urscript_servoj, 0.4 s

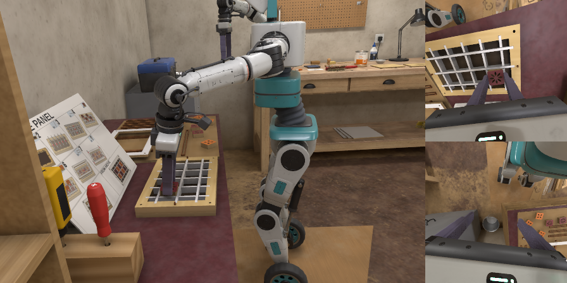R joints 135 54 -100 124 -54 98 -110, 310 -208 281, 0 0 -100, 0 100 0, 128. L joints 92 94 -102 49 108 -81 -35, 286 748 55, 16 -11 -98, -19 97 -14, 43. Torso joints 385. Base. Camera -19 1447 450, 23 -91 -35, -97 -23 -5
servoj([2.3543, 0.9412, -1.7448, 2.1575, -0.9339, 1.7068, -1.9214]) # right
rq_move(0) # right
servoj([1.6009, 1.6393, -1.7731, 0.8592, 1.8786, -1.4073, -0.6144]) # left
rq_move(168) # left
set_torso([0.385])
set_base([0.000, 0.000, 0.0000])

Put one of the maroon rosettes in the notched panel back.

servoj([1.5843, 1.6153, -1.7592, 0.9212, 1.7617, -1.4060, -0.5129]) # left
rq_move(188) # left
set_base([0.000, 0.000, 0.0002])
